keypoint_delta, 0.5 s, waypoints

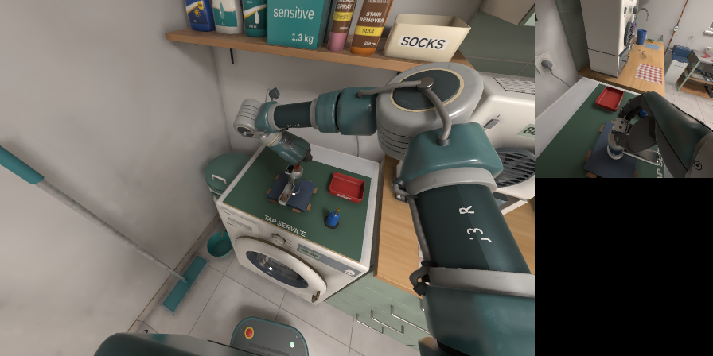R 99 394 453, 21 87 44, 90 0 -43, 23, tips 14 28 124, 24 65 126, 6 66 125, -10 41 57, -22 41 51. Base. Head 12 48. Camera 602, 0 75 66, 100 0 0

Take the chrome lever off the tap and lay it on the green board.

R442517497495492509471493530t503522494i498488497m500489496r500500500l500501499 B500500500
